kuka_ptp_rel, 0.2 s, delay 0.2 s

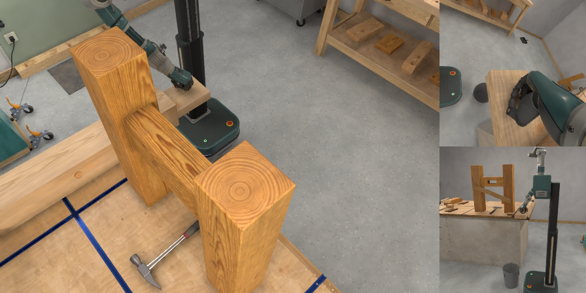R joints 7 101 -65 124 -56 4 109, 263 -313 989, -2 -2 -100, 66 75 -3, 0, tips 17 36 107, 19 53 108, 7 43 72, -10 40 64, -21 39 57. Torso joints 904. Camera 1265 -947 2204, -44 37 -82, 66 75 -1

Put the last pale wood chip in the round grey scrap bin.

PTP_REL {A1 -1.22, A2 0.81, A3 -1.55, A4 1.48, A5 4.93, A6 -6.76, A7 1.07}
